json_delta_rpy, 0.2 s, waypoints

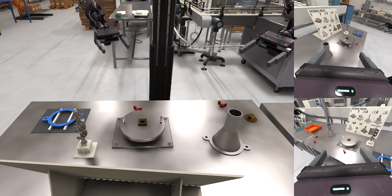R 348 -170 1022, 67 64 -38, 69 -72 1, 110. L 428 399 1049, 51 -77 -39, -81 -58 8, 110. Base. Camera 1159 118 1296, -83 -15 -54, -17 98 0

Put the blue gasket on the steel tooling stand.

{"right": {"position": {"x": 7.2, "y": -4.9, "z": -3.1}, "rotation": {"roll": 0.2, "pitch": 0.2, "yaw": 0.0}}, "left": {"position": {"x": 7.8, "y": -5.6, "z": -1.1}, "rotation": {"roll": 0.2, "pitch": 0.2, "yaw": 0.0}}, "base": {"forward": 66.5, "left": -39.3, "turn_left": 1.0}}
